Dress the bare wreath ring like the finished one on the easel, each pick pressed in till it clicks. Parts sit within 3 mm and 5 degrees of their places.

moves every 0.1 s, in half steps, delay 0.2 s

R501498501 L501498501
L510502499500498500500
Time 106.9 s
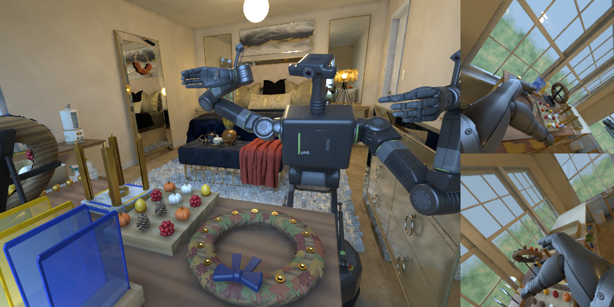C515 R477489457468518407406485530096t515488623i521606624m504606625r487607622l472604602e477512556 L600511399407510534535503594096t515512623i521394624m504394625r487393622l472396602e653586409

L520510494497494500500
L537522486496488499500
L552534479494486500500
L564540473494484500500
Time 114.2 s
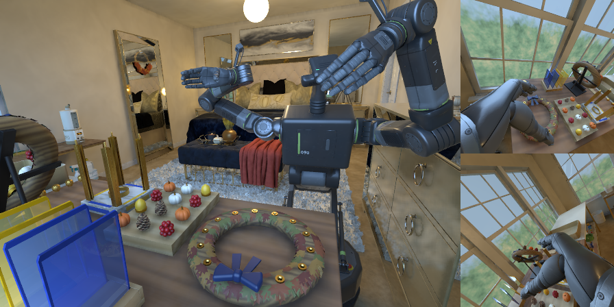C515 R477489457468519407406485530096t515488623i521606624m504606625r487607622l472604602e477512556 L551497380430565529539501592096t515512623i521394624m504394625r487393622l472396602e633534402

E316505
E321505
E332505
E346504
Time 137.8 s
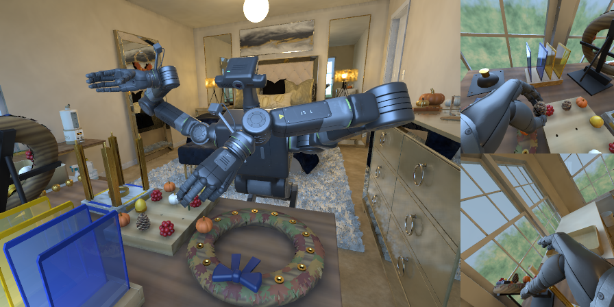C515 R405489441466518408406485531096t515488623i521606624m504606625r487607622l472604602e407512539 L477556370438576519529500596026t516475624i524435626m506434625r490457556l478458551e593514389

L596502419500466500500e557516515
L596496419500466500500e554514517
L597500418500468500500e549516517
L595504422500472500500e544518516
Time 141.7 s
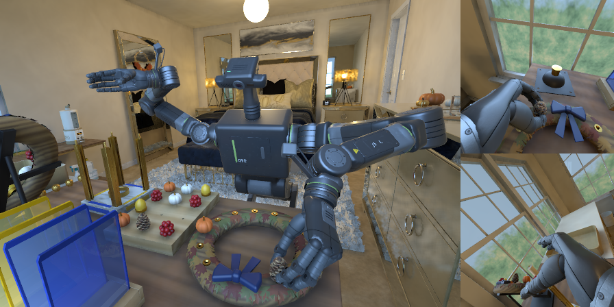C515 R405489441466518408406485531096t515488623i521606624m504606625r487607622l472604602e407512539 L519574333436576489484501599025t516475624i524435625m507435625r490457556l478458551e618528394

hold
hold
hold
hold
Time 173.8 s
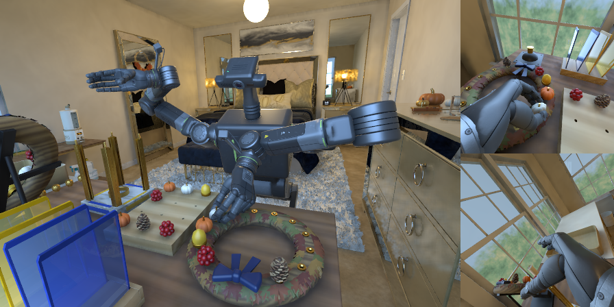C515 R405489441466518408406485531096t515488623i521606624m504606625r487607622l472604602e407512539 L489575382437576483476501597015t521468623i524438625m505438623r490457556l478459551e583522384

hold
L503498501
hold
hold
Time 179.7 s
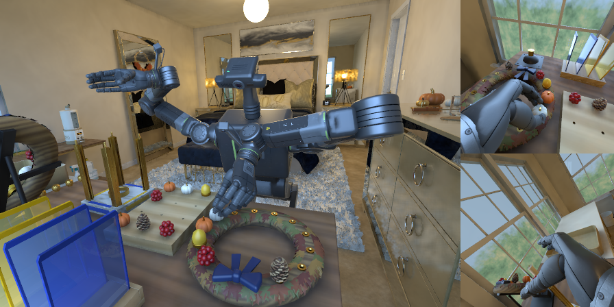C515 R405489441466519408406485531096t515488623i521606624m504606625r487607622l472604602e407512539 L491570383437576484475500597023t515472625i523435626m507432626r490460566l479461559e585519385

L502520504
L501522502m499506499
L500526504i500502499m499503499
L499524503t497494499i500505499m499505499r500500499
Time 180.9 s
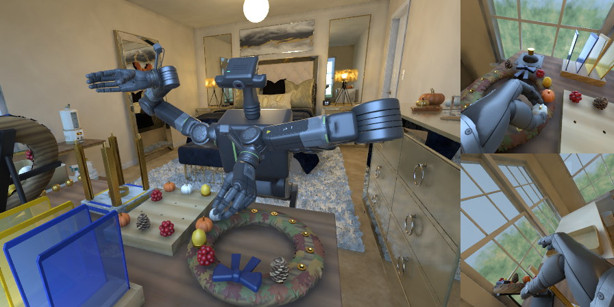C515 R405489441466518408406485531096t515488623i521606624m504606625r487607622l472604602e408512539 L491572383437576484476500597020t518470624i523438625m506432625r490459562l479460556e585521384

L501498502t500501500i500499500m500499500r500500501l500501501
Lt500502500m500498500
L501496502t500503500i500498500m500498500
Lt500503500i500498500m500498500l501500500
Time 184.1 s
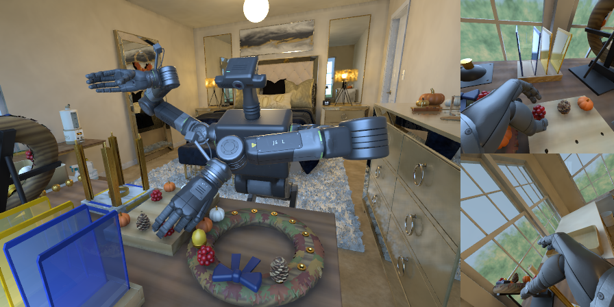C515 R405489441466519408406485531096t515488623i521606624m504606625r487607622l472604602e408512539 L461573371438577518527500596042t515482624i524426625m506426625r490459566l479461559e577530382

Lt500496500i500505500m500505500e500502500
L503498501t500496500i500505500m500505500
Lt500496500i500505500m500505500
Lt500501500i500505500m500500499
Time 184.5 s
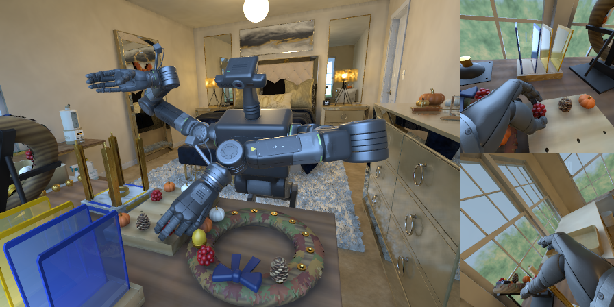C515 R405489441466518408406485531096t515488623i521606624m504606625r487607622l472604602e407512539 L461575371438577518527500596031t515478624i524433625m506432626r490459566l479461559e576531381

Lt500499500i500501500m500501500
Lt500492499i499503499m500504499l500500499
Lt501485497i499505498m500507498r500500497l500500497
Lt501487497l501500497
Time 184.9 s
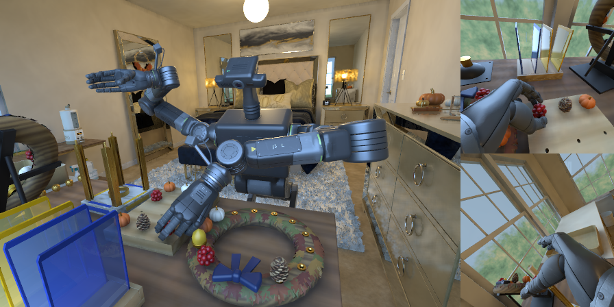C515 R405489441466519408406485531096t515488623i521606624m504606625r487607622l472604602e407512539 L461575371438577517527500596030t515478625i524434626m506432625r490459566l479461559e576531381

L503490501t501486497i499507498m500508497
L503478501r500500497l501499498
L503456501l501500498
L505434502r500500497l500500498
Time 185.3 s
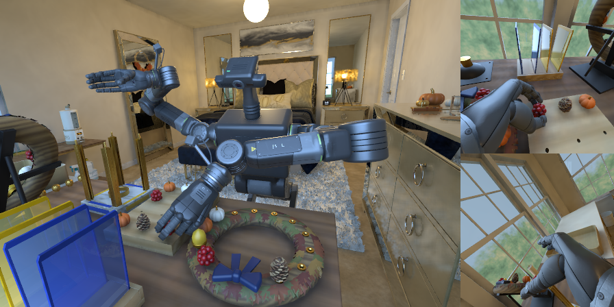C515 R405489441466519408406485531096t515488623i521606624m504606625r487607622l472604602e407512539 L461574371438577518527500596027t516476624i524435625m507433625r490460563l479461557e576531381

L522422509t501485496r500499497l500500498e522458511
L549424517500504500500i499507498m499508497l500500498e550456515
L577440528500510500500r500499497l500499498e580472515
L596464534501516502500i499508498m499509497l500499498e600496516
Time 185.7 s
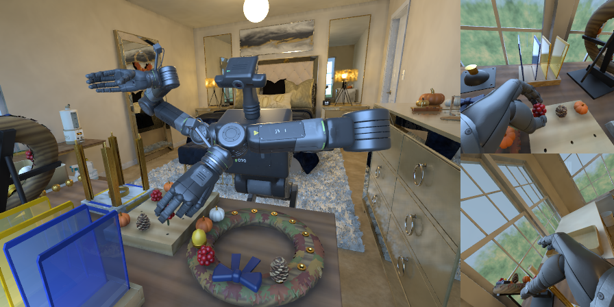C515 R405489441466518408406485531096t515488623i521606624m504606625r487607622l472604602e407512539 L463563372438577518527500596027t516476624i524435625m507433625r490459559l479460554e578526383

L604484536501522502500t501483496r500499498e614510520
L607494537500528500500i499509498m500510497l500499499e617516527
L610498538500530500500t501482496r500499499l500499499
L610498538500532500500r500499499
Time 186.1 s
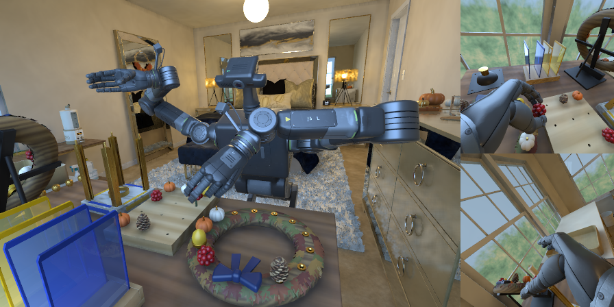C515 R405489441466518408406485531096t515488623i521606624m504606625r487607622l472604602e407512539 L481556378440576524538500593027t516476624i524435625m506434625r490458557l478459552e596523386

L607502537500532500500
L604510536500530500500
L593522533502526499500
L572540526502520499500
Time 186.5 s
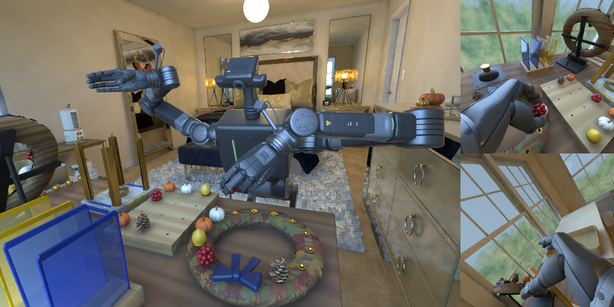C515 R405489441466518408406485531096t515488623i521606624m504606625r487607622l472604602e407513539 L501557385446576535555501583026t516476624i524435626m506434626r490457556l478458551e617528393

L547546516502514499500
L523544510
L509528504
L502514504
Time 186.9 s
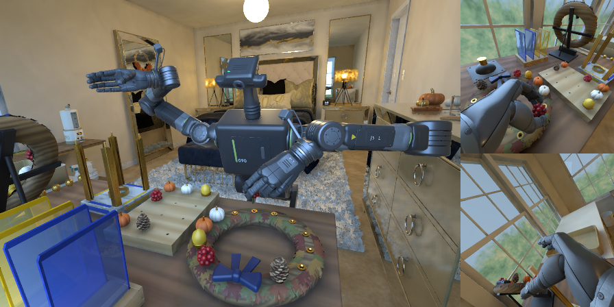C515 R405489441466519408406485531096t515488623i521606624m504606625r487607622l472604602e407512539 L514565390451576542565500576026t516476624i524435626m506434626r490457556l478458551e631538402

hold
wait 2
Lt501481495m500510496
L501502502
L501506502e501492502
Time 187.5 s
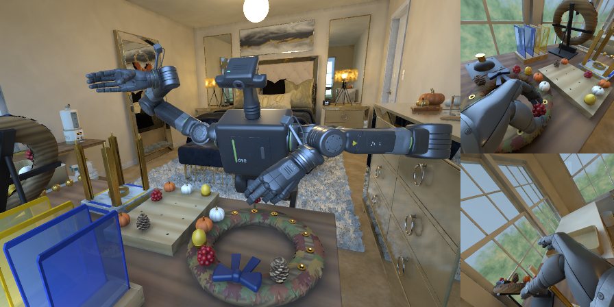C515 R405489441466519408406485531096t515488623i521606624m504606625r487607622l472604602e407512539 L514567390451576542565500576026t516476624i524435626m506434626r490457556l478458551e632539402

L501510502e501494502
L500510500
L501512502
L501512502
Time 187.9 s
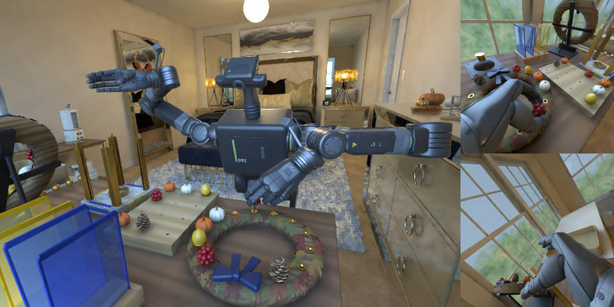C515 R405489441466518408406485531096t515488623i521606624m504606625r487607622l472604602e407512539 L514568390451576542565500576026t516476624i524435626m507434626r490457556l478458551e632538402

L501510502
L501510502
L503512501
L503512501
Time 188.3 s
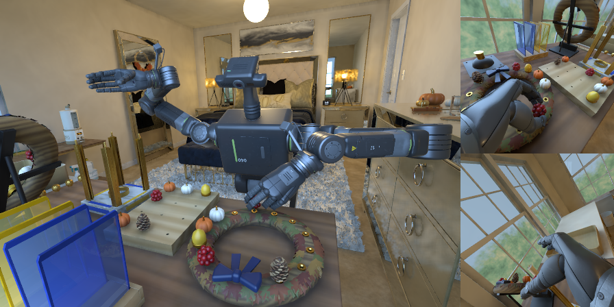C515 R405489441466519408406485531096t515488623i521606624m504606625r487607622l472604602e407512539 L514571390451576542565500576026t515476624i524435626m507434626r490457556l478458551e632539402

L501512502
L501510502
L501510502
L501514502
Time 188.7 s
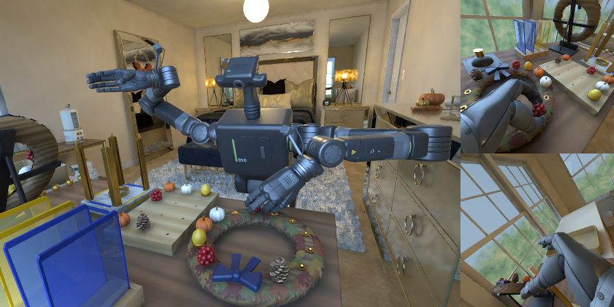C515 R405489441466519408406485531096t515488623i521606624m504606625r487607622l472604602e407512539 L514573390451576542565500576026t516476624i524435626m507434626r490457556l478458551e632539402

L501518502
L501520502
L501524502
L500498500500500500500
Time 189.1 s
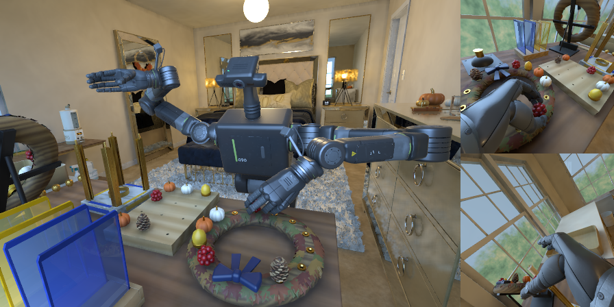C515 R405489441466518408406485531096t515488623i521606624m504606625r487607622l472604602e407512539 L514574390450576542565501576026t517476624i524435625m507434625r490457556l478458551e632540402

L501494502501500497500
hold
L501496502
hold
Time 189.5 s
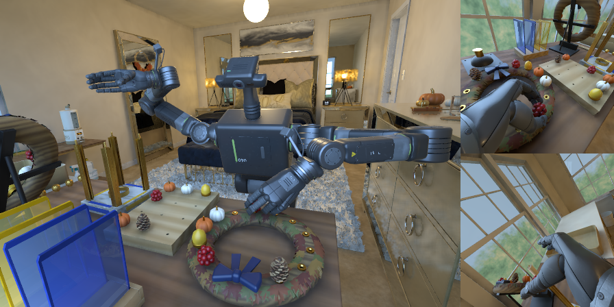C515 R405489440466519408406485531096t515488623i521606624m504606625r487607622l472604602e407512539 L514574390451576542565500576026t517476624i524436626m507434625r490457556l478458551e632540402

hold
Lt500487497i499506498m499506498
L501492502t500497500i500501500m500502500
L501480502t500501500i500499500m500499500
L500464500t500501500i500499500m500499500
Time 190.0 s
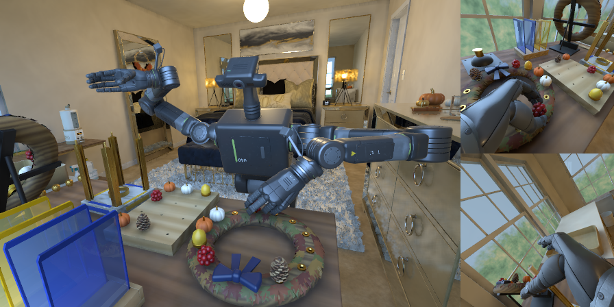C515 R405489441466518408406485531096t515488623i521606624m504606625r487607622l472604602e407512539 L514574390451576542565500576027t517476625i524435626m506434625r490457556l478458551e632540402

L488442499t500502500i500498500m500498500
L473430496t500502500i500497500m500497500
L439440491500498500500t500506500i500491500m500493500r500500503l500501503e439456460
L408460482500496500500t499510500i500486500m500488500r500501504
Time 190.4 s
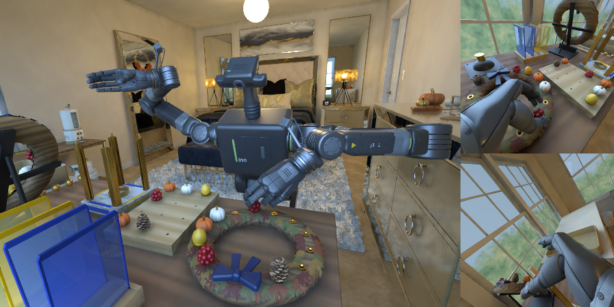C515 R405489441466518408406485531096t515488623i521606624m504606625r487607622l472604602e407512539 L513566390451576542565500576031t516478625i524433626m507432625r490457556l478458551e631538402

L386478480500490500500t499508500r500502507l501502506
L382492480500486500500m500493500l501501503
L384496481498480501500t499501500r500500504l500500503
L384498481498478501500r500500502l500500502e382470464
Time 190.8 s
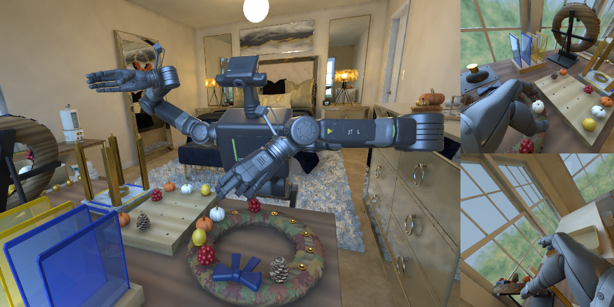C515 R405489441466519408406485531096t515488623i521606624m504606625r487607622l472604602e407512539 L495559386450576540562499578052t516487625i524420626m507420626r490459561l478460555e617531393

L384498481498476501500r500500502e380472472
L383498479500478500500e375474481
L383498479498478501500r500500502l501500501
L386500480498478501500r500501501
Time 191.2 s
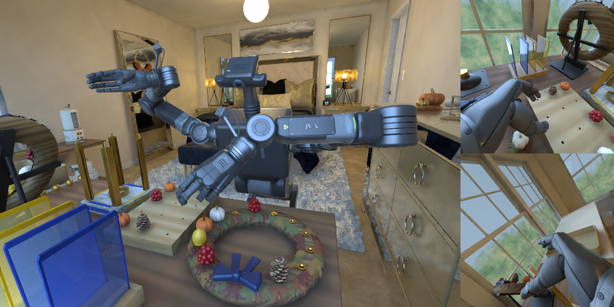C515 R405489441466519408406485531096t515488623i521606624m504606625r487607622l472604602e407512539 L473559382445577533551500586054t515488625i524419626m507419626r490459564l478460558e594525385

L399508482498480501500
L415516483501482502500l500501501
L444524488499488503500e435510504
L471526492
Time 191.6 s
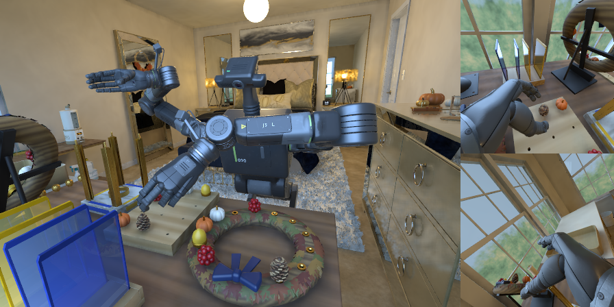C515 R405489441466518408406485531096t515488623i521606624m504606625r487607622l472604602e407512539 L451560378441577526540500592054t515488625i524419626m507419626r490460566l479460559e571523384

L490518498498498501500
hold
hold
hold
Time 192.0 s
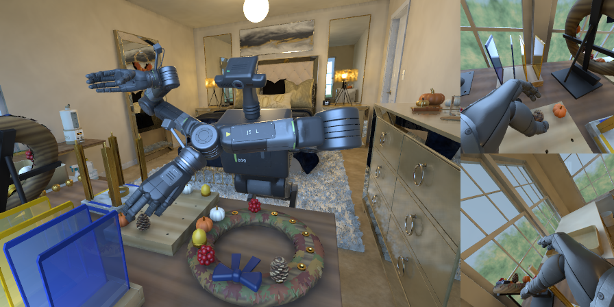C515 R405489441466519408406485531096t515488623i521606624m504606625r487607622l472604602e408512539 L445565377440576523536500593054t515488625i524419626m507419626r490460566l479461559e562525384

L503512501t500495500i500505500m500505500
L503526501
L503536501i500506500m500505500
L503532501t500496500i500506500m500505500
L503526501t500496500i500506500m500505500
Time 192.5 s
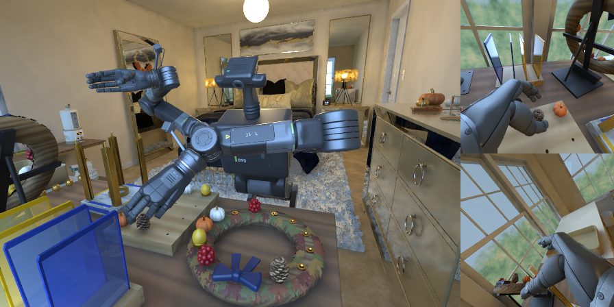C515 R405489441466518408406485531096t515488623i521606624m504606625r487607622l472604602e408512539 L445567377440577523536500593047t515484625i524422626m507422626r490460566l479461559e562526384

L503522501t500496500i500506500m500505500
L503516501t500495500i500507500m500506500
L502510499t500495500i500507500m500505500
L503504501t500494500i500507500m500506500
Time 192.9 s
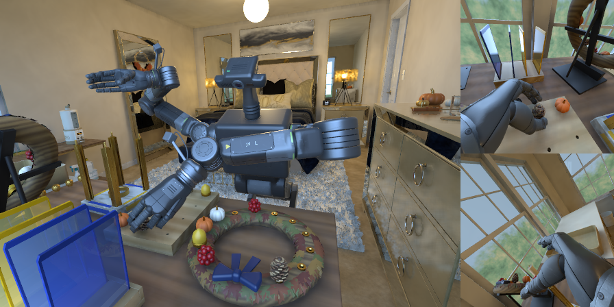C515 R405489441466519408406485531096t515488623i521606624m504606625r487607622l472604602e408512539 L445573377440577523536500593036t515480625i524429626m507428626r490460566l479461559e562530383

Lt500494500i500507500m500506500
Lt500495499i499503499m500502499
L501500502t501489497i498505498m499504498r500499498l500499499
Lt501482495i498508497m499507497r500500497l501500497
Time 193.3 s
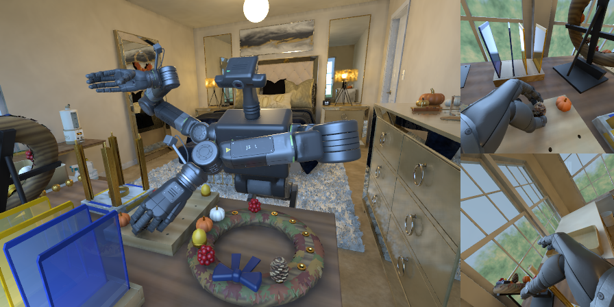C515 R405489441466518408406485531096t515488623i521606624m504606625r487607622l472604602e408512539 L445575377440576523536500593027t515477625i525436626m507433626r490460566l479461559e562531383

Lt501481495i498509497m499508497
Lt501481495i499511497m500509497r500500497l501499497
L503492501t501482495r500500497l501499497e499490503
L503478501
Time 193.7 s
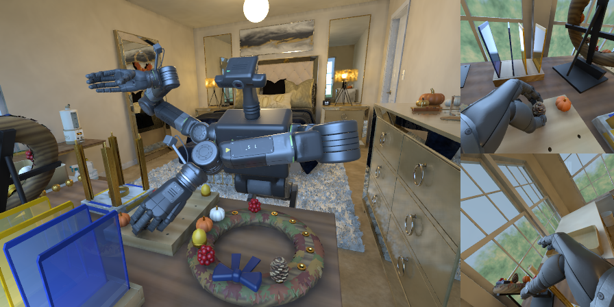C515 R405489441466518408406485531096t515488623i521606624m504606625r487607622l472604602e408512539 L445575377440576523536500593025t515475624i524436626m506433625r490460563l479461557e562531383

L503454501i498510497r500500497l500500498
L505432502
L522420504r500499497l500500498e522454509
L553422511
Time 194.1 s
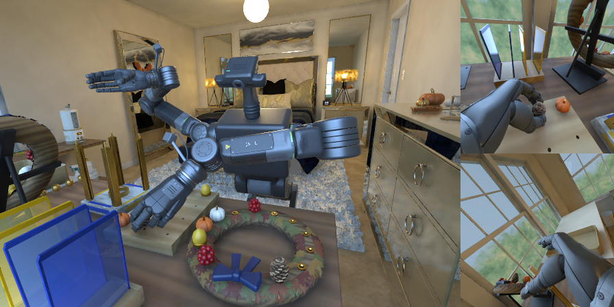C515 R405489441466519408406485531096t515488623i521606624m504606625r487607622l472604602e407512539 L445572377440577523536500593025t515475624i525437626m506433625r491460560l479460554e562529383

L583440518500502500500
L604464523500504500500r499499499l500499499
L612486526e607494503
L615496526502506499500e608500510
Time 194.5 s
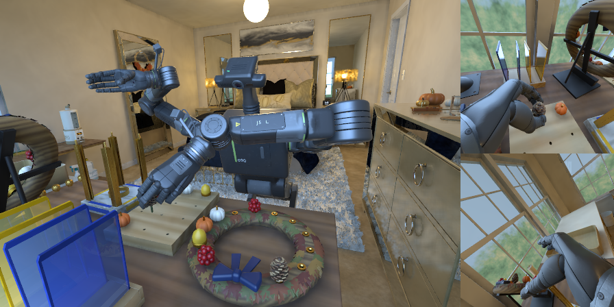C515 R405489441466518408406485531096t515488623i521606624m504606625r487607622l472604602e408512539 L453558379440577523536501593025t515475624i524437626m506433625r491459557l479460552e571521384

L615500526502506499500r500499499l500499499e614504516
L615498526500508500500
L615504526500508500500
L612510526
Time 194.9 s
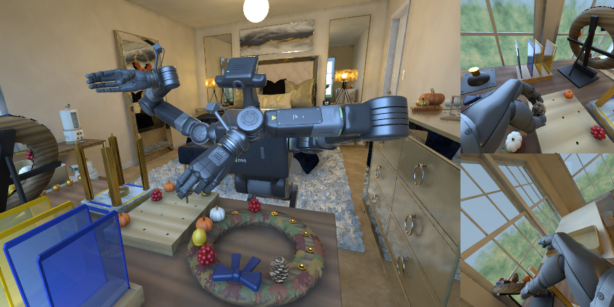C515 R405489441466518408406485531096t515488623i521606624m504606625r487607622l472604602e407512539 L474556383441576525539500592025t515475624i524437626m506433625r490458557l478459552e592520386

L600522523502506499500
L579538518e577532532
L551546512
L528544506
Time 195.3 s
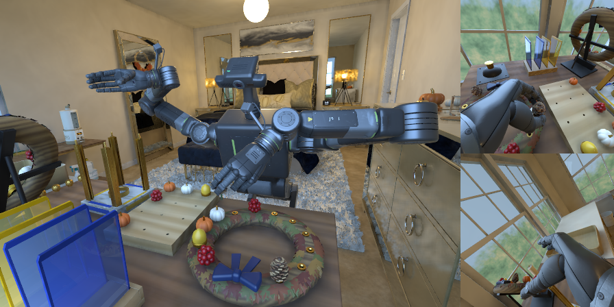C515 R405489441466518408406485531096t515488623i521606624m504606625r487607622l472604602e407512539 L495558388441576527542500591025t515475624i524437626m506433625r490458556l478458551e613526392

L511530503
hold
hold
hold
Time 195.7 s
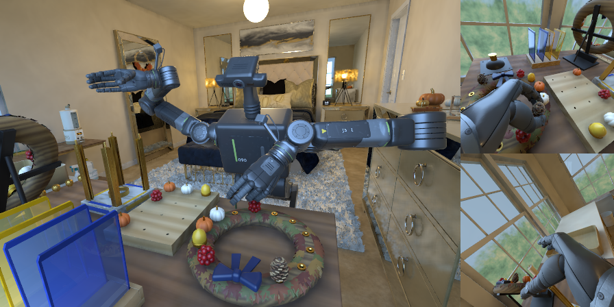C515 R405489441466519408406485531096t515488623i521606624m504606625r487607622l472604602e407512539 L502566389442576528543500590025t515475624i524437626m506433625r490458556l478458551e620531395

Lt503479494i498512496m499511496r500499500
L499500503t504472491i497515495m499514494
L497504504m499515494
L498508505t503471490i497516494
L502510504
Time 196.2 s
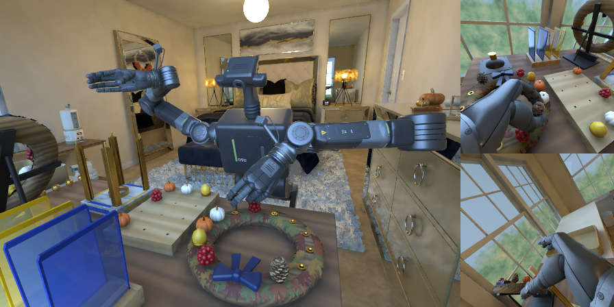C515 R405489441466518408406485531096t515488623i521606624m504606625r487607622l472604602e407512539 L502567389442576528543500590024t515475624i524437626m506434625r490457556l478458551e620531395

L501510502
L503510501
L501514502500502500500
L503518501
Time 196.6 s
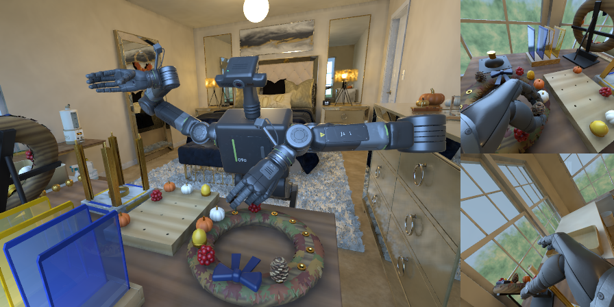C515 R405489441466518408406485531096t515488623i521606624m504606625r487607622l472604602e407512539 L501568390442576528543500590024t516474624i524437626m506434625r490457556l478458551e620532394

L503522501
L504526503t498472490i497517494
L501496502502500499500
Lt499480492m500511496
